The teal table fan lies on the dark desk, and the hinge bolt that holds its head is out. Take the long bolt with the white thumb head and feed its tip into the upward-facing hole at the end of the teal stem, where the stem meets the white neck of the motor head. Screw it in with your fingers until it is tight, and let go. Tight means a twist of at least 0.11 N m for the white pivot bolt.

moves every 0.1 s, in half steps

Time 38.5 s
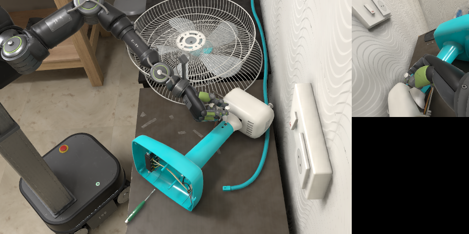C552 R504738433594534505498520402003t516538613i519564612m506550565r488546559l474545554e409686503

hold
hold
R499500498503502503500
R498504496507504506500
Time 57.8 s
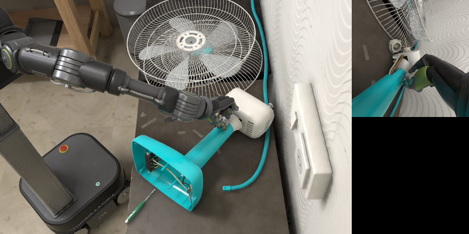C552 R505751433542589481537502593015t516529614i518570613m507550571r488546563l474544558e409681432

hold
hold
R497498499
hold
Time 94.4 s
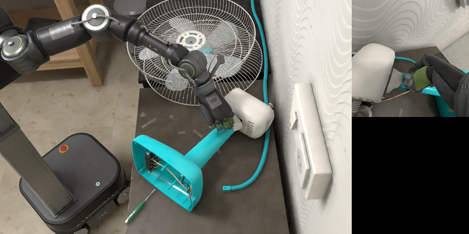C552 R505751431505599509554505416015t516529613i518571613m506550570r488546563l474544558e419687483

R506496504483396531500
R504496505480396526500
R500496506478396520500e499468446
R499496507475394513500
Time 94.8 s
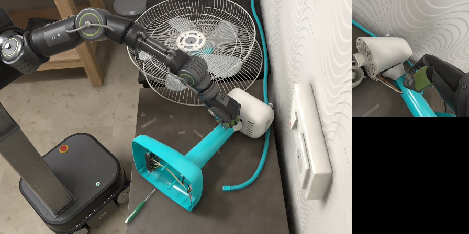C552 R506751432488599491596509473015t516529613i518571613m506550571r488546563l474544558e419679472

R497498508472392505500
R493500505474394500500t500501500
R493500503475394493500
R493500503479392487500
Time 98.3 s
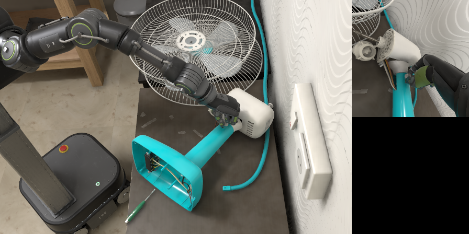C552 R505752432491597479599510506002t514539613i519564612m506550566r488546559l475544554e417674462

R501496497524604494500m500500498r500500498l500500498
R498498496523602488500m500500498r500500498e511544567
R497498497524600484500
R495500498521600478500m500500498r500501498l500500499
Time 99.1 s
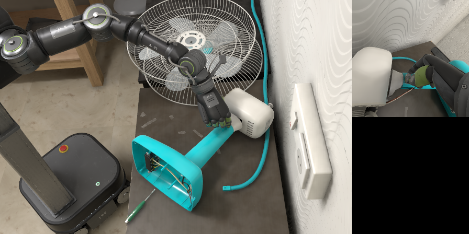C552 R505751432520598507526502403002t515539613i519565613m506550562r488547556l475544552e418690486

R491502504498596460500
R492502506490592461500
R494502507486588462500
R495502504488566470500
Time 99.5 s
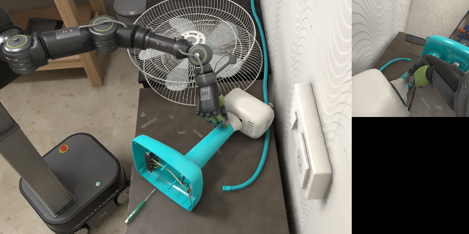C552 R505752433541590485470497404002t515539613i519565613m506550562r488547556l475544552e417703487

R494500500494534485500
hold
R497498497500502500500
R497498497
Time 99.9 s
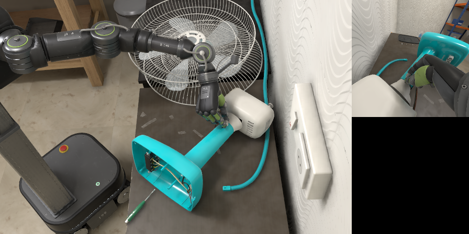C552 R504752433544586476456497410002t515539613i519565613m506550562r488547556l475544552e418705484

hold
Rt503508497i500494499m500500499r500501499l500501500
R497498497500504500500t501503499i500498500r500501500l500501500
Rt500499500i500501500m500500501r500499500l500499500
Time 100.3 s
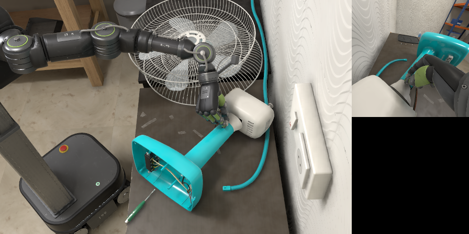C552 R504752432544586475455497411004t515538614i519564613m506550562r488548556l474545552e419705483

R498498496504480509500i500502500m500500501r500499500l500499500
R498496496508454518500t500499500i500503501e490488543
R498492496511436526500t500499500i499505501
R501492493509422533500t500494500i499508501m500500501r500500501l500500501
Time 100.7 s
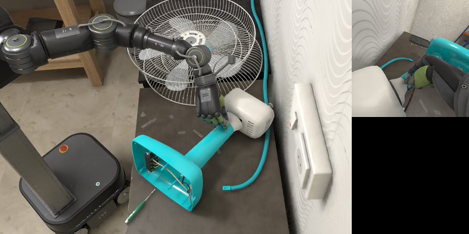C552 R505751432536593493486498401008t515535614i519568613m506550563r488546556l474544552e417702488

R503492492507408538500t501492499i499505500m500500504r500500503l500500503
R505494496502400540500t501494499i499502500m500501504
R504494498495400539500t501497500r500500506l500500504
R505494502489396537500m500500504r500500504
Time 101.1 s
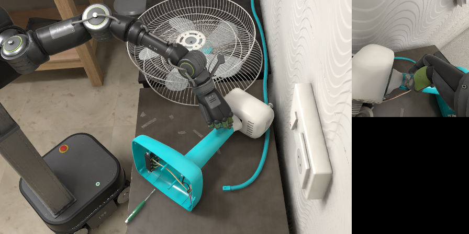C552 R505751431507599509552504415015t516529613i518569613m506551567r488546560l474544555e418688484

R506496504485398532500t500501500r500500504l500500503
R504496505480398526500t500501500m500499503
R502496506476394521500e499468446
R499496507473394513500m500500501r500500501
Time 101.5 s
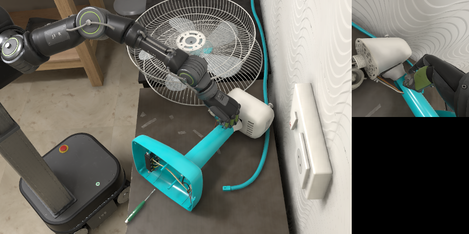C552 R506751432489599495592508461014t516530613i518569613m506550570r488546563l474544558e419680473

R498498505473394507500
R496498506474394500500
R493500503476394495500
R491500504478394490500
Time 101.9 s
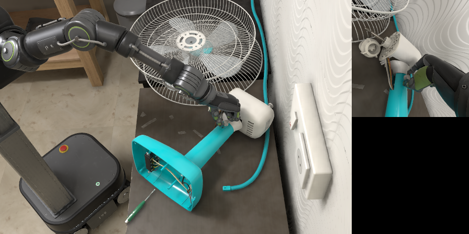C552 R506751433504595470591509540014t516530613i518569613m506550570r488546564l474544558e416672458

R490502502482394484500
R490502502486392478500e476530400
R489502500491398473500e484552416
R492500497496430480500
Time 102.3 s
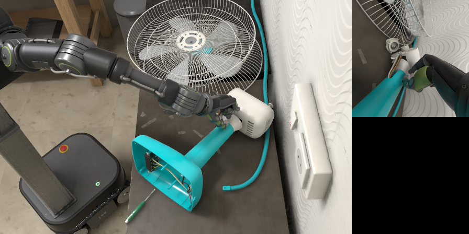C552 R505751433539589478544503590014t516530613i518569613m506550570r488546564l474544558e412676439

R495500498498466490500
hold
hold
hold
hold
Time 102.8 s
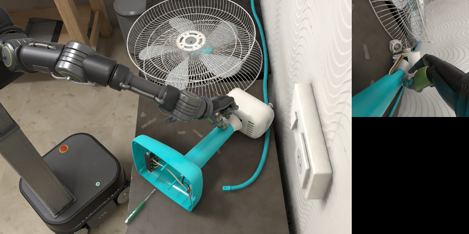C552 R505752433543588481536503593014t516530613i518569613m506550570r488546564l474544558e411680436

R498498501501506502500t500505500i501495499
R498498501502510504500
R498498501500512504500t500505500i501494499
R498498501499512503500t500502500
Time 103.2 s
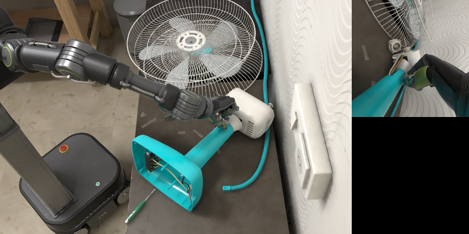C552 R505752433540589479541503591007t516533614i520561612m506550570r488546564l474544558e411679437

R498498501499512503500t501505498i501496499r500500499
R499498503500518504500t501510497i501493498m500500498r500500498l500500498
R501498502503546512500t502513495i501491497m500500497l501500498
R503496501506576519500t502512496r500500498
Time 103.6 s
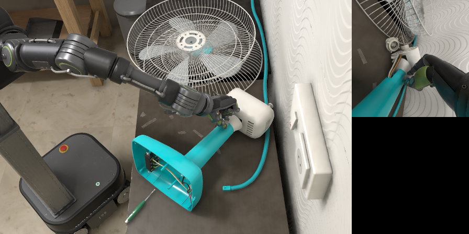C552 R506752433532591473556505583005t515534613i520559611m506550569r488546562l474544556e412675440

R503496501511592521500t503510497i500495499m500500497r500500498l501500498
R504496498514596518500t503508498i500497499r500500498
R503496497518598512500t503506499i500498500m500500497r500500498l500500498
R500496496520598507500r500500498
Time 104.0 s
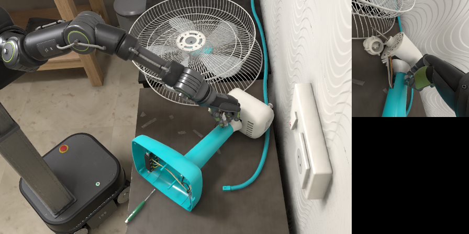C552 R506752432500596472594510532005t515534613i520560612m506550566r488546560l475544554e416673458

R498496496522598502500t503506498m500500498r500500498
R498498496524598496500t503509497i501492498l500501499
R496498495524598490500t503510497i502489497m500500498r500500498
R496496495522598486500l500500499e505542554
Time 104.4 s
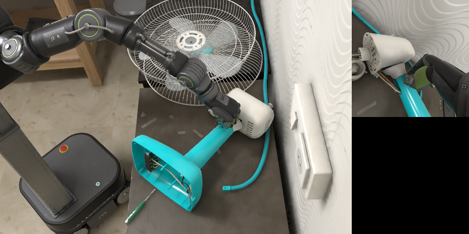C552 R506752431489599493594508467004t516535613i519561612m506550563r488546558l475544553e419679472

R494498496520596481500t503511497m500500498r500500498l500500499
R493498499517588478500r500501498
R492498501510558483500
hold
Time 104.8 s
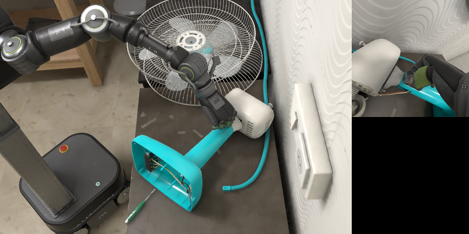C552 R505752431502600507562505422004t516535613i520560612m506550562r488547556l475544552e419686481

R496498502502504499500
hold
hold
R496498502500504500500t501506499i500495499
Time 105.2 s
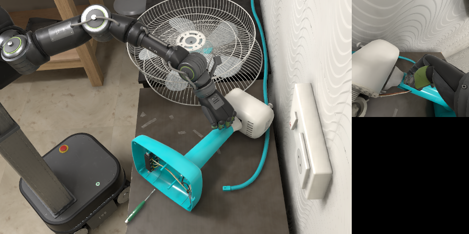C552 R505752431502600508560505420004t516535613i520560612m506550562r488547556l475544552e419686481

R497498503500500500500t500501500i500501500
R500498504496466506500t500499500
R500500506490426513500t500498499i500501500
R502500506489404515500t501497500i500502501e501458439
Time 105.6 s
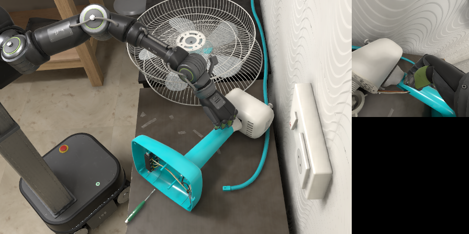C552 R505752431497600504575505434006t516534613i520562612m506550562r488547556l475544552e419683478

R501502508489404515500t501497500i500503501
R500500506492432512500t500494500i498510501m500500503r500500501l500500501
R500498504496464506500t500496500i498510501m500500505r500499505
Rt500499500i499506500m500500505l500500504
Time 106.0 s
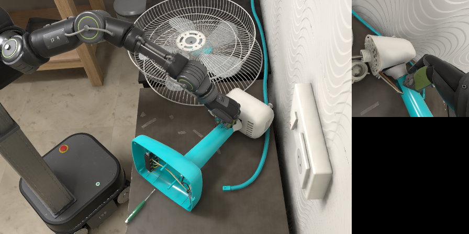C552 R506752432488599495597510477015t516529613i519570613m506550564r488547557l474544553e419679468

Rm500501504r500500503
Ri500499500m500501503r500500502
Rm500500502r500500503l500500503
hold
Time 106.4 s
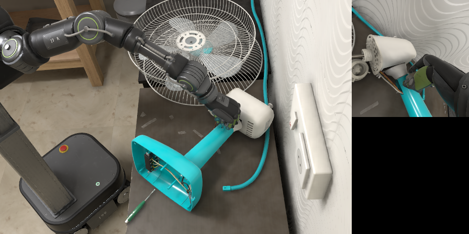C552 R506752432488599495597510478015t516530613i518571613m506551568r488546561l474544556e419678468

Rm500499502r500500502
Rt500503500i500498500
R497496499499502498500t500508500i501493499
R497496499499506498500t500505500i500498500
